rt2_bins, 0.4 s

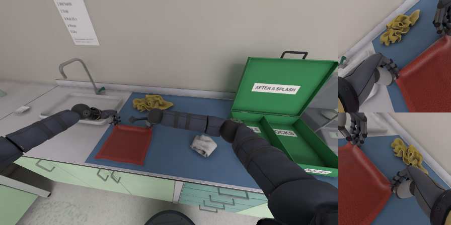R 587 69 941, 1 12 -99, 99 16 3, 1, tips 17 43 121, 21 60 125, 4 58 125, -13 53 121, -27 55 110. L 634 274 941, -2 -12 -99, -92 39 -2, 0, tips 18 -44 122, 22 -59 126, 4 -57 124, -12 -53 122, -28 -55 109. Base. Head -6 43. Camera 133 -8 1476, 73 -7 -68, -10 -100 0

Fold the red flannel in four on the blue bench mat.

0 124 130 152 128 128 128 255 127 122 130 129 131 129 128 130 129 128 128 128 128 127 128 123 129 152 128 128 128 255 127 132 130 128 126 129 128 128 129 128 129 128 128 129 128 128 128 128 128 128
